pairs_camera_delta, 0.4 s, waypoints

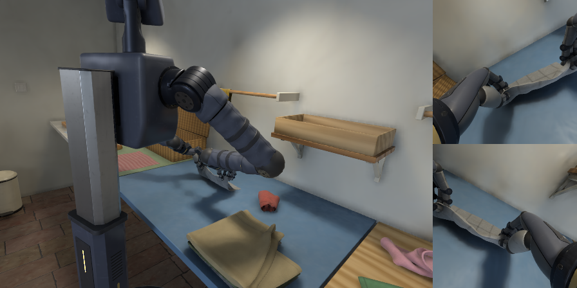R 37 166 1178, 0 82 58, 74 -39 55, 0, tips 15 39 124, 21 53 126, 4 52 125, -12 58 121, -28 60 109. L -76 127 1298, 29 92 28, -73 40 -55, 0, tips 15 -44 123, 22 -58 126, 4 -56 125, -12 -50 121, -28 -54 109. Base. Camera 556, 5 -96 -27

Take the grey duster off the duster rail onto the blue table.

R: position x=-21 y=+28 z=-11 rotation rx=-1.2 ry=-0.4 rz=+0.9 grip=+1 thumb thumb_x=+1 thumb_y=+10 thumb_z=-3 index index_x=-1 index_y=-6 index_z=-2 middle middle_x=+0 middle_y=-3 middle_z=-1 ring ring_x=+0 ring_y=+0 ring_z=+0 little little_x=+0 little_y=+1 little_z=+0 | L: position x=-21 y=+27 z=-10 rotation rx=-1.0 ry=-0.3 rz=+1.4 thumb thumb_x=+2 thumb_y=-18 thumb_z=-8 index index_x=-1 index_y=+12 index_z=-4 middle middle_x=+1 middle_y=+5 middle_z=-3 ring ring_x=+0 ring_y=-1 ring_z=+0 little little_x=+0 little_y=+0 little_z=+0 | base forward=+0 left=+0 turn_left=+0.0
